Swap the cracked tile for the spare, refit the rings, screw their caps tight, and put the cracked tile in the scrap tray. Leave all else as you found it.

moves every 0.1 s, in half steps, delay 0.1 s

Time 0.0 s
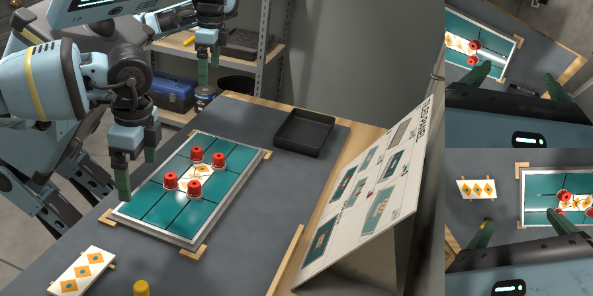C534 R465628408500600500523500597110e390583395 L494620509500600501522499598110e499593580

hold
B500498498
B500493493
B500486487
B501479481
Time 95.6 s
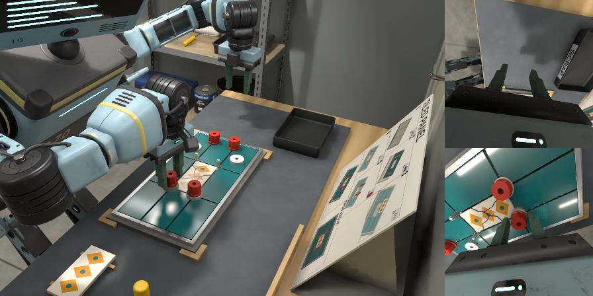C534 R475655443500600500422500437039e430609381 L514642534500600501587500450047e486604603

R500500500500620500500
R500498500498620500500e496478503
R500500500500618502500
R500500500500618500500
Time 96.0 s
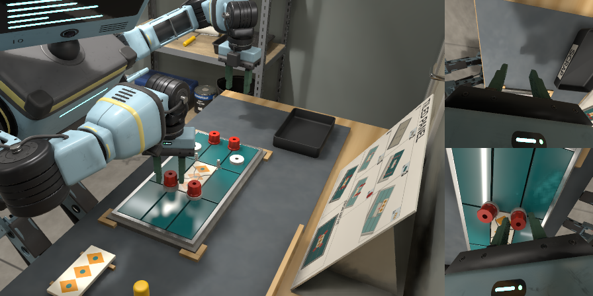C534 R475655443499600500402500521039e429605381 L514642534500600501587500450047e486604603

R500500500500620500500e494480501
R500498500500620500500
R500500500500620502500e494480501
R500500500500618500500
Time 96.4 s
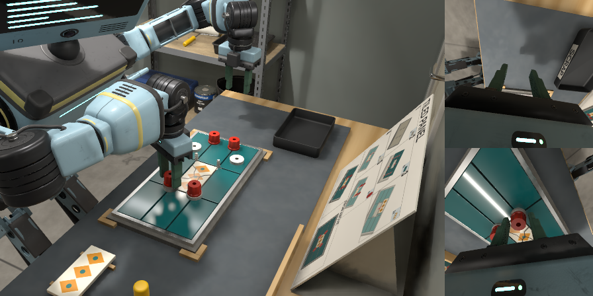C534 R475655443500600500455500589039e428601381 L514642534500600501587500450047e486605603

R500500500500618500500e495476505
R500500500500618500500
R500500500500620500500e495476507
R500500500500620500500
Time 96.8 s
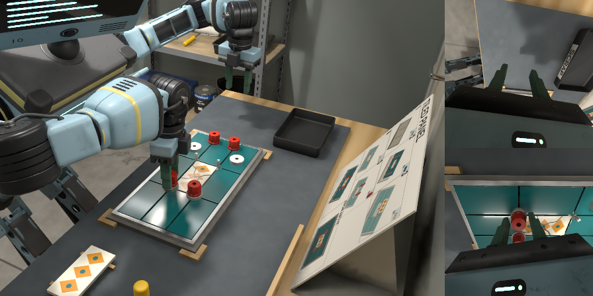C534 R475656443500600500541500591039e427596382 L514642534500600501587500450047e486605603

R500498500500620500500e493474507
R500500500502620500500
R500500500500618500500e493474507
R500500500500620502500
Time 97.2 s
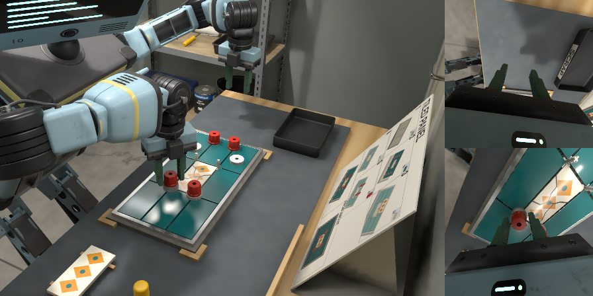C534 R475656442500600500597500525039e426591384 L514642534500600501587500450047e486604603

R500498502500610500461e494472511
R500500500500570500500
hold
hold
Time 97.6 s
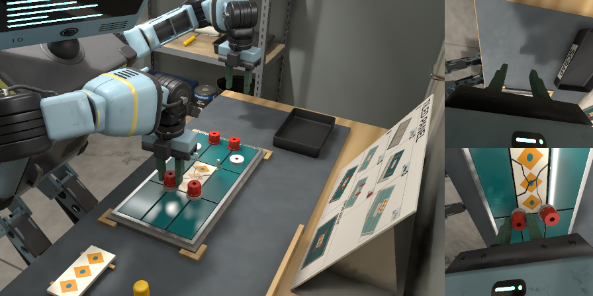C534 R475655443499600500592501462029e425587386 L514642534500600501587500450047e486604603

hold
R498500500500500500500
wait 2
R498500500500450500500
R498500500500400500500e504522491
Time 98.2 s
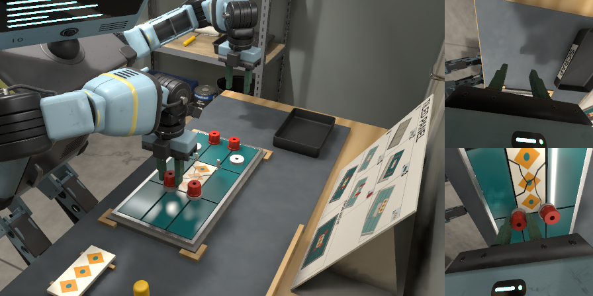C534 R475655443499600500597501475029e425588385 L514642534500600501587500450047e486604603

R498500500500382500500
R500500500500380500500e506526491
R500500500502380500500
R500500500500380500500e504524491
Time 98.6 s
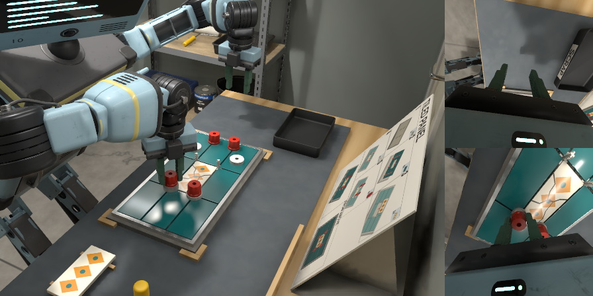C534 R475655443499600500581501559029e427594383 L514642534500600501587500450047e486604603

R500500500500380500500
R500500500502380500500e505524493
R500500500502380500500
R500500500502382500500
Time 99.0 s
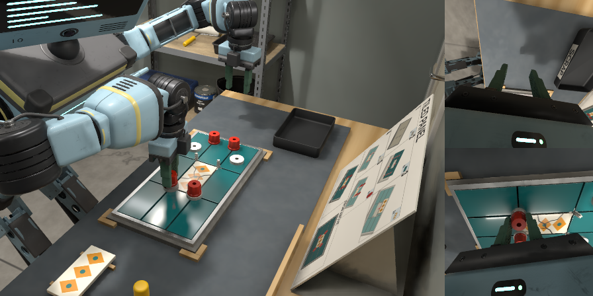C534 R475655442499600500504500600029e428599382 L514642534500600501587500450047e486604603

R500500502502382500500e505522497
R500500502502380500500
R500500502502380500500e504514499
R500500502502380500500
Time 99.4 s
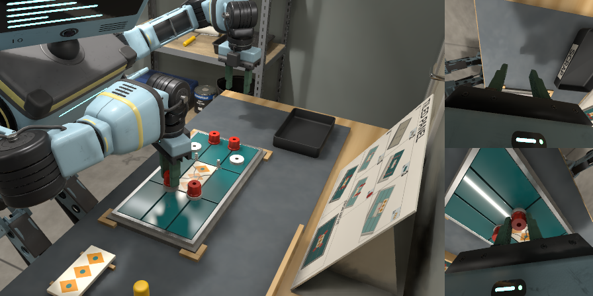C534 R475655442499600500418500558029e429603381 L514642533500600501587500450047e486605603

R500500502502380500500
R500500502502380500500e504520497
R500500502502380500500
R498500502500382500500
